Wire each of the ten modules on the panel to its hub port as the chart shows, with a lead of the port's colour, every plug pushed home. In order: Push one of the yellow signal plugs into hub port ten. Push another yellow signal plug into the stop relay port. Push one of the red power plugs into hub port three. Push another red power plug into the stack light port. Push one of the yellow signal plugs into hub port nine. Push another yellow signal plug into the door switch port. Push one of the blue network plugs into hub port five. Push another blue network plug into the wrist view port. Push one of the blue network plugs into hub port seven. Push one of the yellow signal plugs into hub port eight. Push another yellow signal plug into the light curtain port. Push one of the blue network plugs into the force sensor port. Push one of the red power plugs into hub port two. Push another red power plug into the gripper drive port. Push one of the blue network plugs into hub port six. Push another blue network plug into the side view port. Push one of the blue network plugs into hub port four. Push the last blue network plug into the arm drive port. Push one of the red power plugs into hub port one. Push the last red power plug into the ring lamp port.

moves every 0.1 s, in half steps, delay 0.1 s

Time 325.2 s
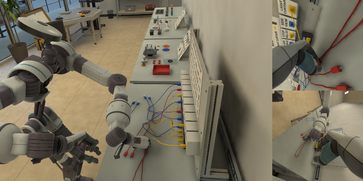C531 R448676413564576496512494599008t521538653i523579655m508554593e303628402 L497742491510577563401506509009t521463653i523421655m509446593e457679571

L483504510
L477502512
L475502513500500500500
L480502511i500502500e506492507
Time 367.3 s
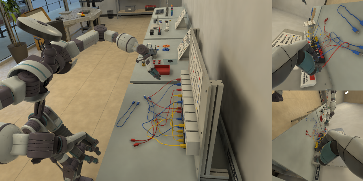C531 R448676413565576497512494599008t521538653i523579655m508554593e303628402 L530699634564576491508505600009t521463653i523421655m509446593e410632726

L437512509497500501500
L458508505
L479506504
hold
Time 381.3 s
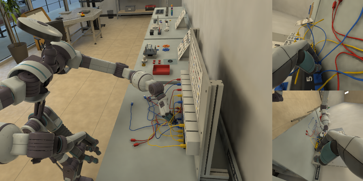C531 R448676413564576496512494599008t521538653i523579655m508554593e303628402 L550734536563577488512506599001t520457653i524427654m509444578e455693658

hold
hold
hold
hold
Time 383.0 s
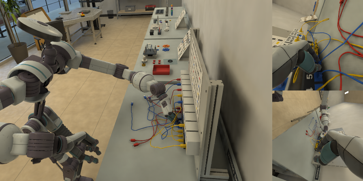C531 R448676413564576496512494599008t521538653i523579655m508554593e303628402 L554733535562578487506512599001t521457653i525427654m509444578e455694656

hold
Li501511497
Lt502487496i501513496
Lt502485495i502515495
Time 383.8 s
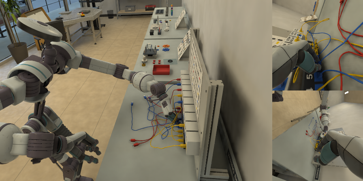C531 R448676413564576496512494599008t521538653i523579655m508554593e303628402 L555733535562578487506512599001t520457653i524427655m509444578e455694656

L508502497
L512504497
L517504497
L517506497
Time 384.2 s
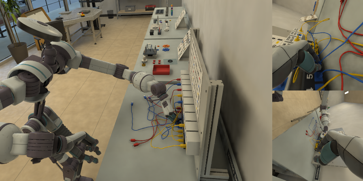C531 R448676413564576496512494599008t521538653i523579655m508554593e303628402 L555734535562578487506512599000t521457653i525428655m509444578e456694655

L519506497
L521508496
hold
hold
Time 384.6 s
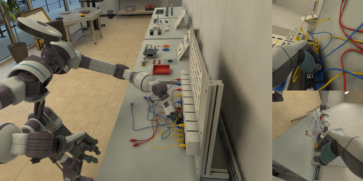C531 R448676413565576496512494599008t521538653i523579655m508554593e303628402 L557734535562578487506512599000t522457653i526428654m509444578e456694653

L507506499
L502506501
L500506500
L498506499
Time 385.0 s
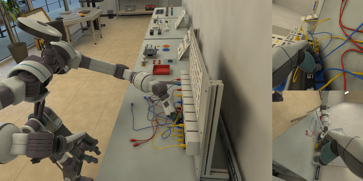C531 R448676413565576496512494599008t521538653i523579655m508554593e303628402 L557734535562578487506512599000t521457653i525428654m509444578e456694654

L498504499
hold
hold
R502502510500498500500 Lt503481494i502518493m500501501
R505506524500494500500 Lt502491497i500509497m500501506
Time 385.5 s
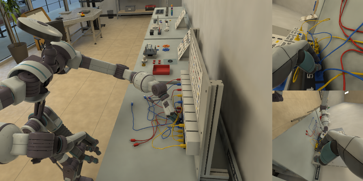C531 R448676413564576496512494599008t521538653i523579655m508554593e303628402 L557734535562578487505512599000t521457653i525428655m509444578e456694654

R508512545500488500500 L495500498505502498500t501502500i499497500m500502512
R510518566500484500500 L487494499513504495500t501506500i499494500m500500508
R512522582500480500500 L475484502511506496500t502506500i499494500m500500505
R512524591500478500500 L462470507503506499500m499500505
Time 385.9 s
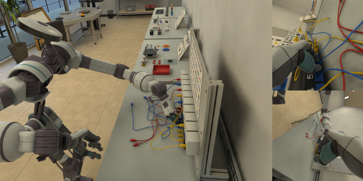C531 R449679422565576501505494600008t521538653i523579655m508554593e305629401 L556734535563577490507508599004t521460653i524425654m509446588e457693654

R513526598500476500500 L446462513500506500500m499500507e491484544
R515526599500476500500 L433458518500506500500t500500501
R515524599502476501500 L421456520i500501500m500499503
R514526596502476501500 L414456521t500499500
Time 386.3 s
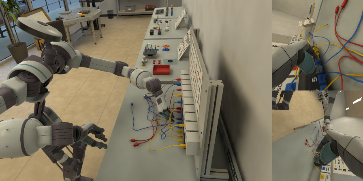C531 R452684443564576512488495599008t521538653i523579655m508554593e314632398 L545726537564576488511506599010t522464653i523420655m508446595e455691663

R514526596500476500500 L415454528m500500498
R514526596500476500500 L420454537
R515526599500476500500 L430456548
R515526599500476500500 L442456562m500500499
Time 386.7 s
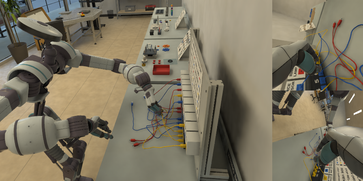C531 R455690464560576523471494595008t521538653i523579655m508554593e327637396 L527716543564576488512506599009t522463653i523422655m508445594e449689675

R516526597502476501500 L452454573
R516526597502476501500 L455454581
R515524599500476500500e592534504 L456454583
R516524597500476500500e594534509 L458454584e452450579
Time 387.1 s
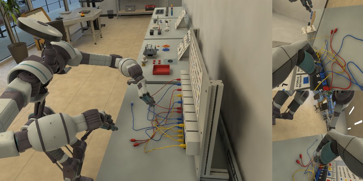C531 R458695486555576534454494589008t521538653i523579655m508554593e344645395 L515707557564576488512506599009t522463653i523422655m508445594e441684691

R516524597500476500500e596538515 L457454582
R515528599500476500500e598540520 L456450579
R515528599500476500500e602540526 L447458575
R518524598500476500500e603538530 L442454571
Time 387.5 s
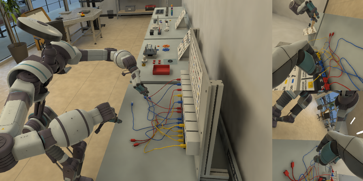C531 R460701507548576543439494579008t521538653i523579655m508554593e364653398 L505697575564576488512506599009t522463653i523422655m508445593e429674707

R516526597500476500500e602536537 L435454563
R515526599500478500500e601536543 L428454558
R517524600500478500500e601534549 L426454557
R515526599500476500500e602534556 L427456555
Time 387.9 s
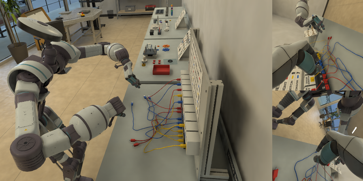C531 R463706529540576551426494567008t521538653i523579655m508554593e387661406 L491687588564576488512506599009t522463653i523422655m508445593e415663721

R518524598500476500500e598532561 L434458549
R518526598500478500500e594532568 L444466543
R517524600500478500500e592530574 L460474530
R515526599500476500500e589528579 L477486518
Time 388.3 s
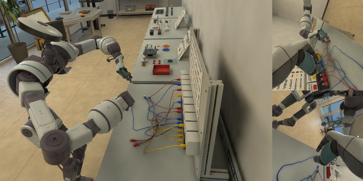C531 R466712551530576557415494553008t521538653i523579655m508554593e408668419 L477679599564576488512506599009t522463653i523422655m508445593e399652731

R518526598500476500500e585526584 L490494509
R520526599500478500500e580524590
R517528600500478500500e576522595
R517526600501476498500e572520600 L500500500
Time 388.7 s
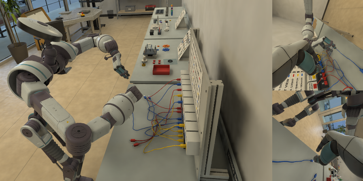C531 R469717572519576562407493537008t521538653i523579655m508554593e426674438 L473677601563576488512506599009t522463653i523422655m508445593e394649733

R517526600499476497500e567518604
R517524600498478499500e561516608
R516524597498480499500e554512610
R516526592500480500500e544510607
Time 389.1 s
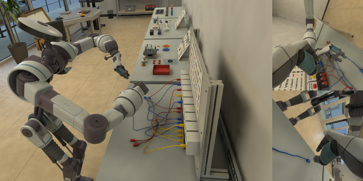C531 R472723594508576564402493519008t521538653i523579655m508554593e441679460 L473677601563577488512506599009t522463653i523422655m508445593e394649733

R512528576501482498500e534510592
R508526556501488498500e522510569
R503522532499494497500
R502512514
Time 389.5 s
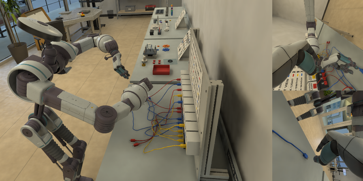C531 R474729610499576565400493506008t521538653i523579655m508554593e448681480 L473677601563577488512506599009t522463653i523422655m508445593e394649733

R501506503500500500500
R500502500
hold
hold
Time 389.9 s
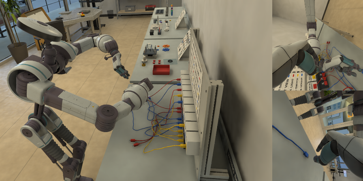C531 R475730612498576565400494505008t521538653i523579655m508554593e449682483 L473677601563577488512506599009t522463653i523422655m508445593e394648733

hold
hold
R500506500
R502516501
R502528501498500499500
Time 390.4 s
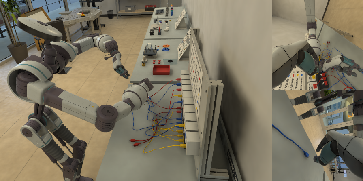C531 R475731612498576565400494505008t521538653i523579655m508554593e449682483 L473677601563576488512506599009t522463653i523422655m508445593e394648733

R503536499
R501540498e495516502
R498540499500502500500e496514500
R500534500e495512502
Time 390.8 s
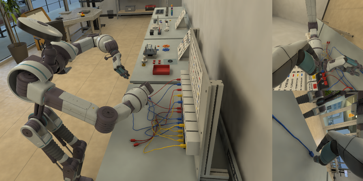C531 R475738612499577564400494505008t521538653i523579655m508554593e448686484 L473677601563577488512506599009t522463653i523422655m508445593e394649733

R501524498
R500514500
R500510500
hold
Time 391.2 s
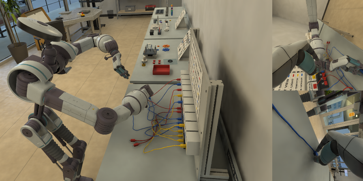C531 R475744612499577564400494506008t521538653i523579655m508554593e447688485 L473677601563577488512506599009t522463653i523422655m508445593e394648733

Rt501499500
R500502500
hold
Rt501502500i500498500
Rt501505500i501494500
hold
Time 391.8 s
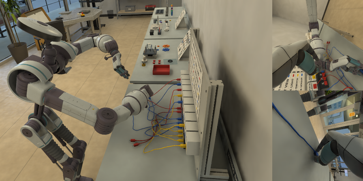C531 R475744612499577564400494506007t520538653i523578655m508554593e447688485 L473677601563576488512506599009t522463653i523422655m508445593e394648733

Rt502505500i501494500
Rt501500500
Rt502507498i502491497m500500498
Rt503516495i503484494m500499496
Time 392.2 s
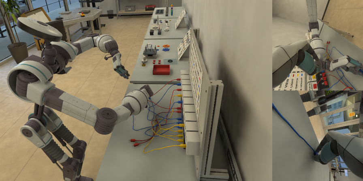C531 R475744612499577564400494506002t520541653i524574656m508554593e447688485 L473677601563576488512506599009t522463653i523422655m508445593e394648733

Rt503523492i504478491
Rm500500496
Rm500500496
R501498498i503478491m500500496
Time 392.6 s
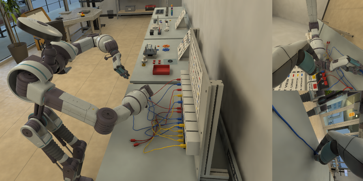C531 R475744612499577564400494506000t520544653i525572655m508554588e447688485 L473677601563576488512506599009t522463653i523422655m508445593e394648733

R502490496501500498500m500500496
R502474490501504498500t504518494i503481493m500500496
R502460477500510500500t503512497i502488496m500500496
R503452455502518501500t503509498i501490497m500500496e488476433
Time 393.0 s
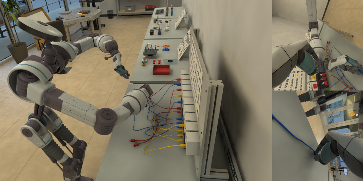C531 R476740611501577564400495508000t520543653i525572655m508554583e447687483 L473677601563577487512506599009t522463653i523422655m508445593e394648733

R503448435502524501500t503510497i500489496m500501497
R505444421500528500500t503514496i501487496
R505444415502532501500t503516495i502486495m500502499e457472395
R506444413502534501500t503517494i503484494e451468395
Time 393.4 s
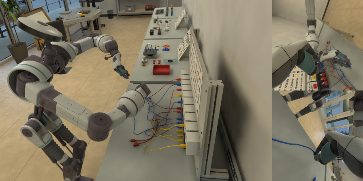C531 R477730599511577563403495524000t521543653i524571654m508554579e442682465 L473677601563576487512506599009t522463653i523422655m508445593e394648733

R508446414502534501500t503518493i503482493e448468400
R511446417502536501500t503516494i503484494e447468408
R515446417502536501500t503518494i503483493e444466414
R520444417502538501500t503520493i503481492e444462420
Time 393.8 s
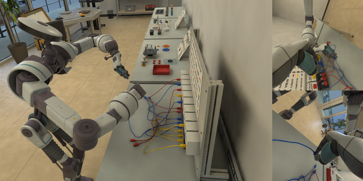C531 R480717578530576557414495551000t521545652i525570654m509556579e431675443 L473677601563576487512506599009t522463653i523422655m508445593e394648733

R523446418502538501500t503517495i502483494e443460426
R522446420500538500500t503515495i502486495
R524446421500540500500t503513496i502488496
R524450421502540501500t503511497i502489496
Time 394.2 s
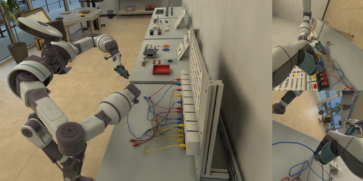C531 R485705560545576547433494574000t520545652i524571655m509556579e419666427 L473677601563576487512506599009t522463653i523422655m508445593e394648733

R528452418502538501500t503508498i501492497e442456448
R529460415500536500500e444456453
R532470414501534498500t502510497i501490497e447466461
R535480413500532500500t502509497i501491497e448476464
